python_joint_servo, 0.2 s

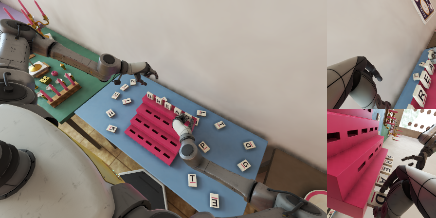R joints 45 53 -96 116 -54 -45 41, 534 -72 177, 93 3 -37, 0 100 6, 23, tips 14 23 134, 16 75 136, 7 48 68, -11 46 61. L joints 57 79 -90 124 -21 -23 103, 569 187 275, 32 -27 -91, -73 54 -42, 35, tips 13 -15 134, 16 -86 136, 7 -47 80, -11 -43 71. Torso joints 812. Base. Camera 153 -206 852, 44 33 -83, 58 -81 -2
right.servo_j([0.784, 0.925, -1.675, 2.023, -0.936, -0.784, 0.713])
right.gripper.move(0.023)
right.move_thumb(0.014, 0.023, 0.134)
right.move_index(0.016, 0.075, 0.136)
right.move_middle(0.007, 0.048, 0.068)
right.move_ring(-0.011, 0.046, 0.061)
left.servo_j([1.000, 1.379, -1.576, 2.170, -0.360, -0.393, 1.792])
left.gripper.move(0.035)
left.move_thumb(0.013, -0.015, 0.134)
left.move_index(0.016, -0.086, 0.136)
left.move_middle(0.007, -0.047, 0.080)
left.move_ring(-0.011, -0.043, 0.071)
torso.move(0.812)
base.move(0.000, 0.000, 0.000)

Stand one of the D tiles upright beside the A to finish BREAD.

right.servo_j([0.776, 0.921, -1.673, 2.012, -0.948, -0.779, 0.722])
right.gripper.move(0.008)
right.move_thumb(0.014, 0.025, 0.134)
right.move_index(0.016, 0.073, 0.135)
right.move_ring(-0.011, 0.046, 0.060)
left.servo_j([1.061, 1.393, -1.625, 2.201, -0.308, -0.421, 1.758])
left.move_ring(-0.011, -0.044, 0.070)
